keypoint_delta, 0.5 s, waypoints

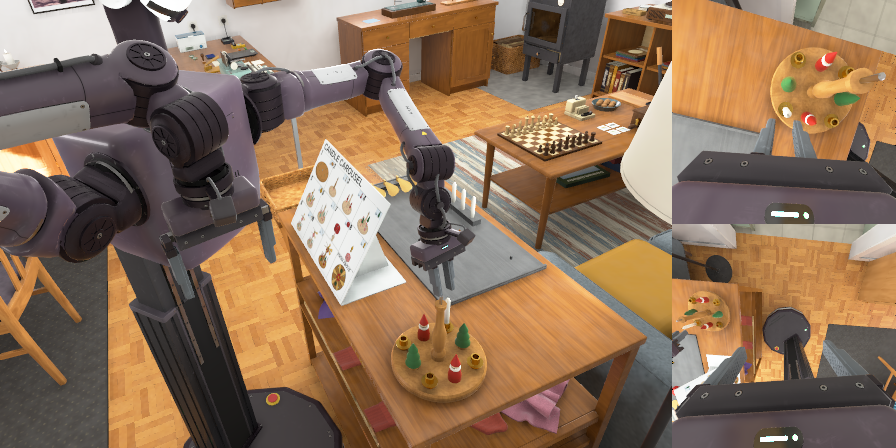R -184 409 497, 0 100 0, -85 0 -53, 110. L 173 730 775, 13 97 -22, -85 0 -52, 24. Base. Camera 1651, -5 57 82, 100 9 0

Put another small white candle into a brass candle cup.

R500500501 L532482606502499497506499506 B500500500
